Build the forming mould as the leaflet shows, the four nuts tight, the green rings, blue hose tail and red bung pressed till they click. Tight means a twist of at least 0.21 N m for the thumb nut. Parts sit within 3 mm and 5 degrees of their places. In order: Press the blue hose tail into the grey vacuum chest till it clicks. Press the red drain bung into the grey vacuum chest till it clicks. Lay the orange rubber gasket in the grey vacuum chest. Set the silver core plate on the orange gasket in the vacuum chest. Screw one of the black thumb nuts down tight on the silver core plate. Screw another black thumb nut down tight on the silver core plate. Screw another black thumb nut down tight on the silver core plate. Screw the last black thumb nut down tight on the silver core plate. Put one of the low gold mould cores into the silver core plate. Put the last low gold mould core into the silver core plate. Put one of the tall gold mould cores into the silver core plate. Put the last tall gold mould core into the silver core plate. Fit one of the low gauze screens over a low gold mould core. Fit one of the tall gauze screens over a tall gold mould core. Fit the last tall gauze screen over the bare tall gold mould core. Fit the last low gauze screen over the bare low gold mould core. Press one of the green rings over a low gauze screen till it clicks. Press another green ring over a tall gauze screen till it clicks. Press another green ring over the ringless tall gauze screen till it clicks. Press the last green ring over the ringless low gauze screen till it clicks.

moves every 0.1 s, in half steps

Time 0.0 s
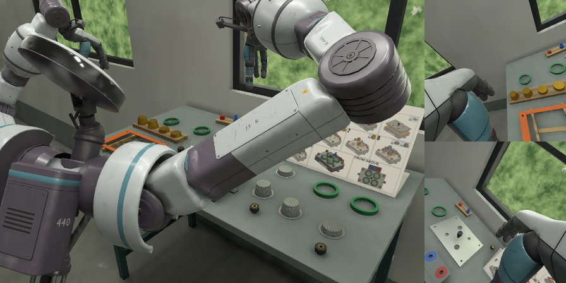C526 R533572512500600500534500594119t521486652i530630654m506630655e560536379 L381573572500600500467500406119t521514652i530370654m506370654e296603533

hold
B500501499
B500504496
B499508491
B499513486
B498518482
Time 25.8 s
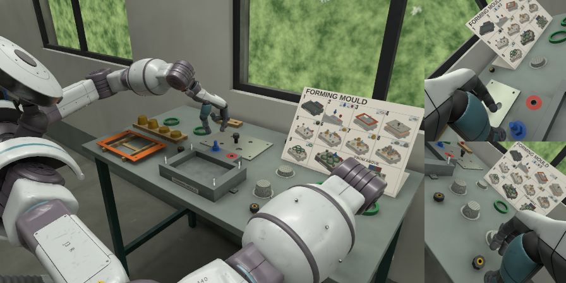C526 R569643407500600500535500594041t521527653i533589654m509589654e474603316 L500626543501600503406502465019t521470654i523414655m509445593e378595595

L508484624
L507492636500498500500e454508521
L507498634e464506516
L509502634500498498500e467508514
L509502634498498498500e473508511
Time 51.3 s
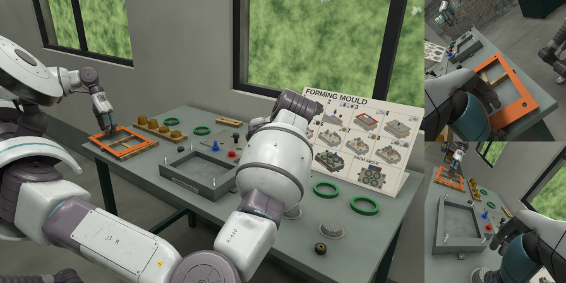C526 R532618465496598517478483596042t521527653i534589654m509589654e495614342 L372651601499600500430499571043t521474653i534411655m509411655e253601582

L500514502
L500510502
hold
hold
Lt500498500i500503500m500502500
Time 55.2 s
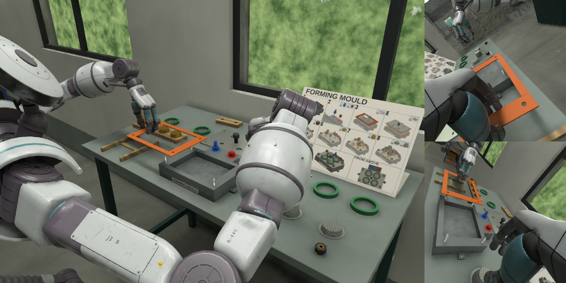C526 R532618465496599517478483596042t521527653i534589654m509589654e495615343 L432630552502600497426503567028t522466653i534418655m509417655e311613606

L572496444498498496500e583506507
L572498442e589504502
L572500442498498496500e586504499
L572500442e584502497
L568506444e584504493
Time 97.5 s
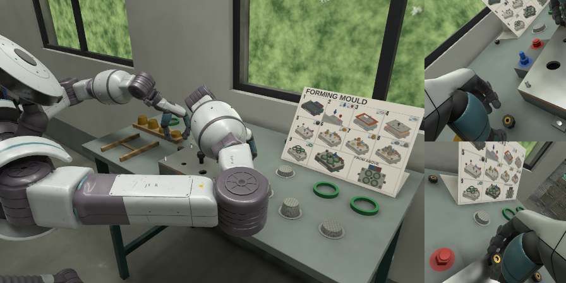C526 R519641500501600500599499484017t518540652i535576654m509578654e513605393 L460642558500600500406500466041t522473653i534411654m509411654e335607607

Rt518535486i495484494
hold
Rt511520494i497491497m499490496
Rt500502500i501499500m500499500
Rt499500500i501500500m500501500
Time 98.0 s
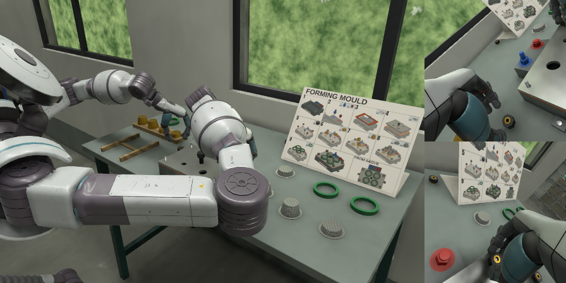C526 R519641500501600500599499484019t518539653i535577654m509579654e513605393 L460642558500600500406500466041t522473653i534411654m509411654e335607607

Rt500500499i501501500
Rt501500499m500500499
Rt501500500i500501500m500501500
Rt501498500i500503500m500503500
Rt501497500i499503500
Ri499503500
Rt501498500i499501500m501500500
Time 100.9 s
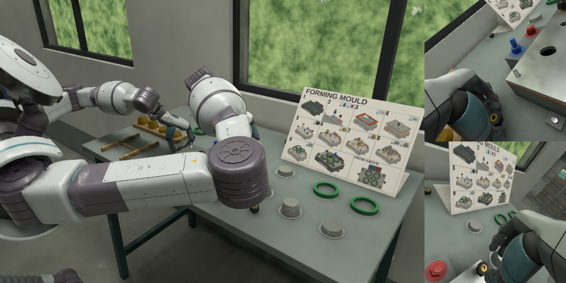C526 R520626500500600500598500480036t521530653i534586655m509586655e511587393 L462655556500600500406500466029t522467653i534417654m509418654e337613606

Lt499497500i500503500m500504500
Lt499497500i500503500m500504500
Lt500496500i500503500m500501500
Lt500501500i500503500m500499500
Li500503501
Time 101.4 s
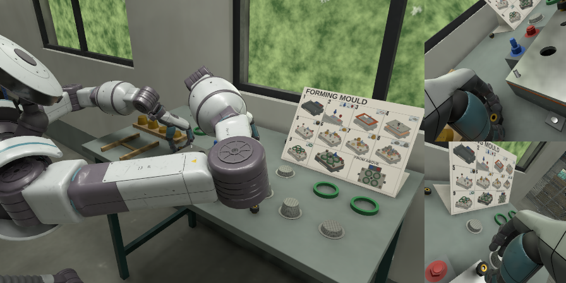C526 R519626500500600500598500480036t521530653i534586655m509586655e511587393 L462655556500600500406500466024t521465653i534421654m509420655e337613606

Lt500495499i500501500m500503499
Lt502481495i499506498m500509497
Lt502476493i498509497m500511496
Lt502477493i498510497m499511496
Lt502476492i498511496m499513495
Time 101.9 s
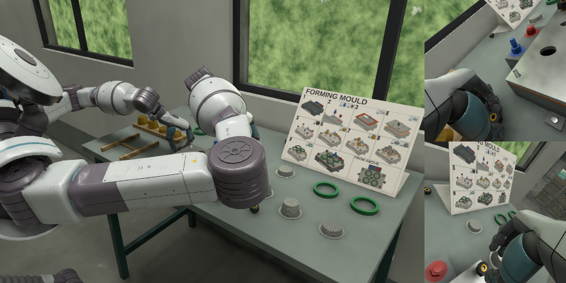C526 R519626500500600500598500480036t521530653i534586655m509586655e511587393 L462655556500600500406500466020t522462653i533422654m509421654e337613606

hold
hold
R510492483500492500500t500498500i500502500m500502500e493482471 L500480500
R524482459500482500500t500497500i500503500m500503500e485470433 L502456498500498500500
R539470429500464500500i500503500e478486388 L507426489500490500500t502475491i499512496e524462499
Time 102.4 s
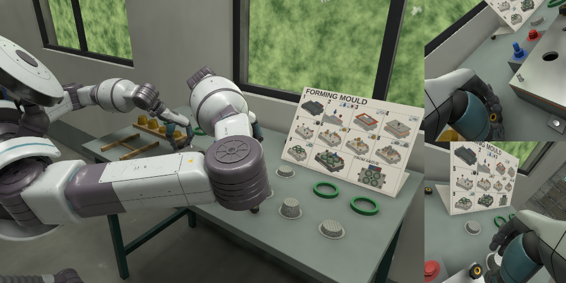C526 R523624495500600500599500489040t521528653i534588655m509588655e510584387 L463650557500600500406500465019t522462653i533422654m509422654e338612607

R547464412500448502500e469510361 L515406474500480500500t502477492i499511497e548446495
R552468406502438502500 L531406452500470500500t502475491i498512496
R550474410502434502500 L543424435500464502500t502472490i498513496m499515494
R551476414502432500500 L549450430500468502500t503468488i498515495m499517493
R551478414502434500500 L543474437500476502500t503467487i498516494m499518492
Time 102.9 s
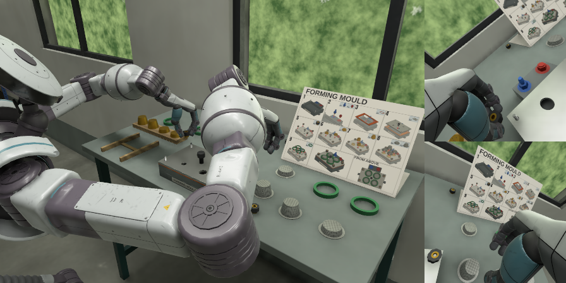C526 R535616473500600499590500543042t521527653i534589655m509589655e500589353 L471631543500600499419500442019t522461653i534422654m509421654e359600603

R549486412502442500500 L531498452502484502500e574484476
R545496419502452500500 L519508470e543490485
R534510440502468500500 L509510487500496500500
R521522468500480502500 Lt503473490i497511496m499515493
R507518489 L500502502500500500500t502477492i498509497m499513494
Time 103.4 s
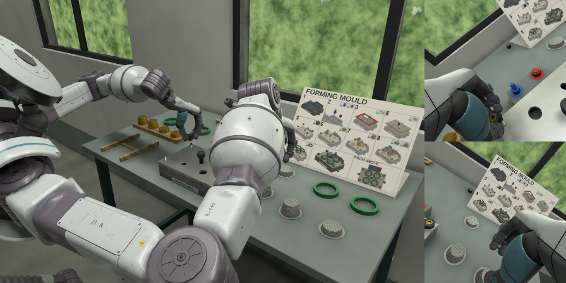C526 R544618458500600499572501570042t521527653i534589655m509589655e491596336 L475632538500600500422500437019t521461653i534423654m509421654e369599599

R502508498500498500500
Lm500513495
hold
hold
hold
hold
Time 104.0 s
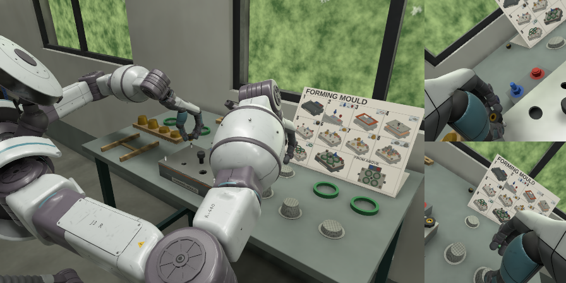C526 R544618458500600500572500570042t521527653i534589655m509589655e490596335 L475632538500600500422500437019t521461653i534422654m509421654e369599599

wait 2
L502504500
L502508498504500502500
L502510498506500501500
L502508496506500501500
L502508498
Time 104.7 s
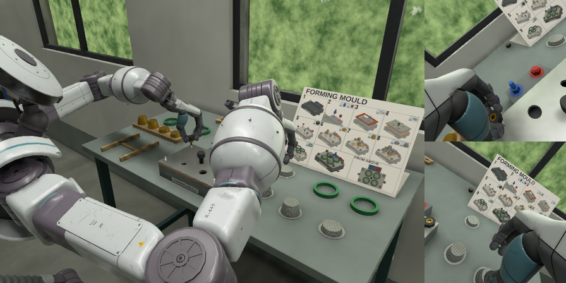C526 R544618457500600500572500569042t521527653i534589655m509589655e490596335 L475634538499600503422501437019t521461653i534422654m509421654e371599599

L500508500502500500500
L500510502
L500510502
L500510500
L500512500
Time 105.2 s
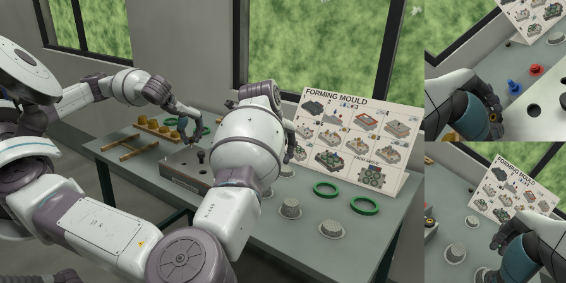C526 R544618458500600500572500569042t521527653i534589655m509589655e490596335 L475636538499600504422502437019t521461653i534422654m509421654e371600599

L500512500
L500510500
L500510500m499514494
L500510500
L500508500
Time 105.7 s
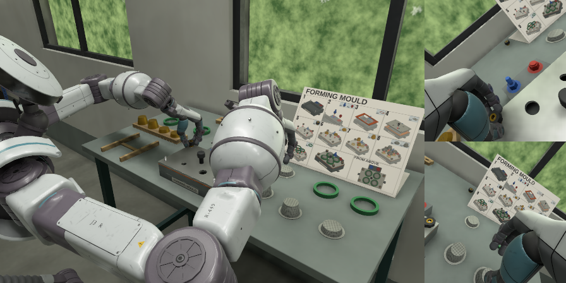C526 R544618458500600500572500569042t521527653i534589655m509589655e490596335 L475639538499600504422502437019t521462653i534423654m509421654e371602599

L500500500t503475491m499515493
Lt503473491i498511497m499516493
hold
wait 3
L500500498500516500500t503476492i498509497m499514494
L500500498500530500500
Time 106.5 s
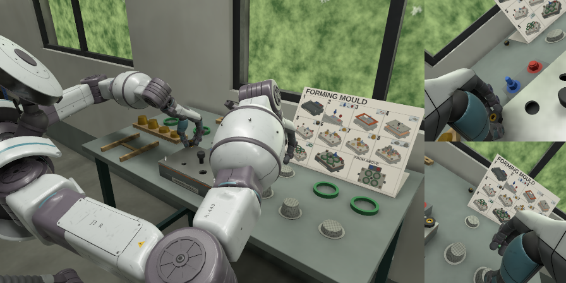C526 R544618457500600500572500569042t521527653i534589655m509589655e490596335 L475639538499600504420502440019t521462653i534423654m509421654e370602599

L500500500500538500500
L500500500500538498500t502482495i499507498m499511496
L500500500500524498500t500494499i500502500m500504499
Lt499500500i501500500m500499500
Lt500501500i500499500
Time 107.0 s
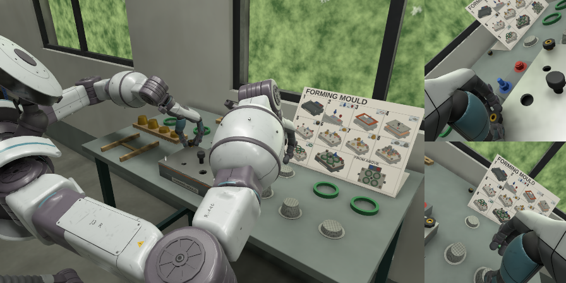C526 R543618458500600500572500569042t521527653i534589655m509589655e490596335 L475639538501600505408502461022t522463653i534421654m509421655e363604601

Lm500499500
L500500500t500500499i499499500m500499500
Lt500502500i500497500m500497500
Lt500503500i500497500m500496500
Lt500503500
Lm500499500
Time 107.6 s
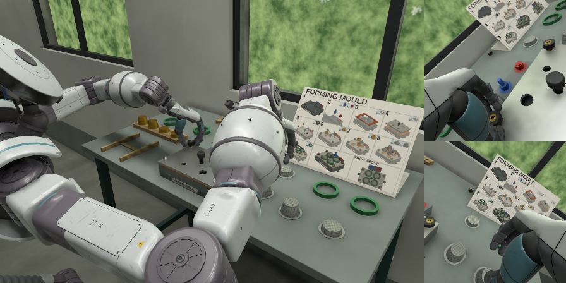C526 R544618457500600500572500569042t521527653i534589655m509589655e490596335 L475639538501600504408502461030t521467653i533418654m509416655e363604601

L502500502i500499500
L511500505496502500500i500499500
L517498512490502501500i500499500e496498500
L515498525i500499500
L510500535t500498500
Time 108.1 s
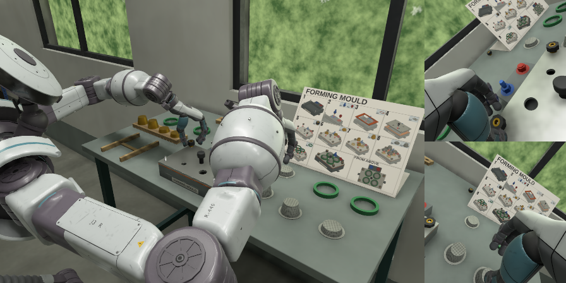C526 R543618457500600500572500569042t521527653i534589655m509589655e490596335 L477639541500600500408500462037t522474654i533416654m509416655e362604602

L516502536t499494500
L529500529t499492499
L538502512t501490499
L540502494t503489499
L534502476t506490499
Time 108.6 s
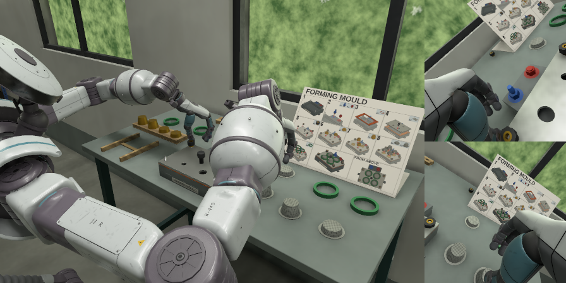C526 R544618458500600499572500570042t521527653i534589655m509589655e490596335 L484639545500600500408500462030t515466653i533416654m509416655e364605601

L522500463
L503502457t509499500
L486502461t507505501e510494497
L471502473t505507502e494494503
L464502486t501510502e485498506
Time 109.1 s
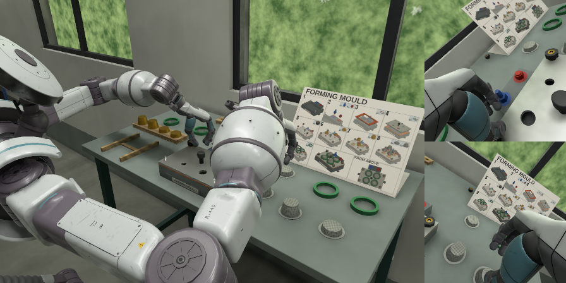C526 R544618457500600500572500569042t521527653i534589655m509589655e490596335 L483639537500600500408500462023t528460652i533416654m509416655e369604599

L462502504t498511502e469502511
L466502522t496510501e463500512
L480500534t494508501
L494502541t491504500
L514502539t491499500
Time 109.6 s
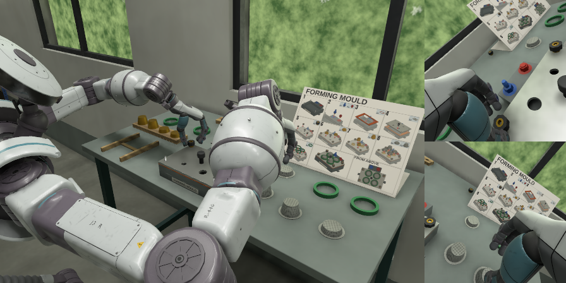C526 R543618457500600500572500570042t521527653i534589655m509589655e490596335 L478639542500600500408500462040t523477654i533416654m509416655e362605602

L527502529t493494499
L538502512t496492499
L538502496t500490499
L532500476t503490499
L520500466t508491499e533494488
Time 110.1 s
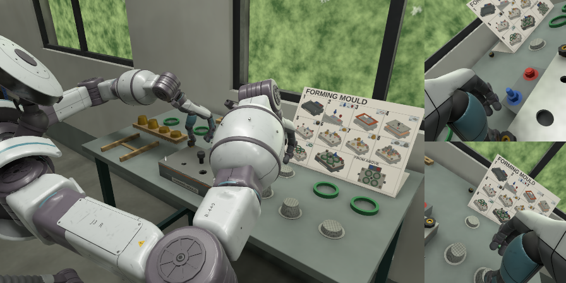C526 R544618458500600499572500570042t521527653i534589655m509589655e490596335 L485639544500600500407500462029t512465652i533416654m509416655e366605601

L505502457t511495500e523490491
L487502459t512502502e513494494
L472502469t509508503
L462504484t505511503
L460502506t501511502
